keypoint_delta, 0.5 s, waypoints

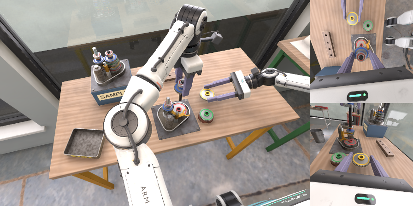R 229 624 471, -93 37 -2, -3 0 100, 69. L 81 475 393, 1 100 0, 31 0 -95, 56. Base. Camera 684, -4 83 56, 100 5 0

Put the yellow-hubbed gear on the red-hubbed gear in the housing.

R402499447547502436490502404 L500498499497501510504500492 B500500500
